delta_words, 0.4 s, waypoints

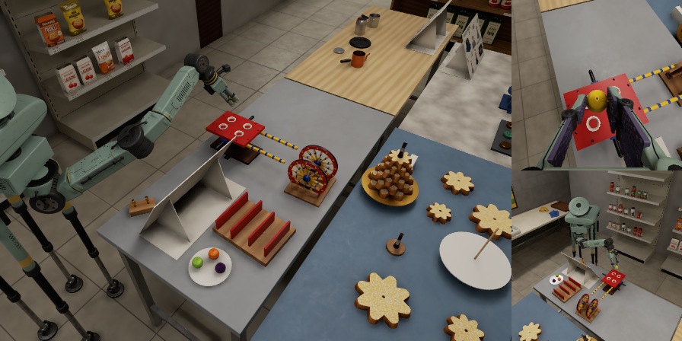R -107 870 1313, 44 84 32, 58 0 -81, 32. Base. Camera 1140, 0 70 71, 100 0 0

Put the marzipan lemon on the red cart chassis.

R left 8 down 60 away 32 ccw 2 close 1 B500500500
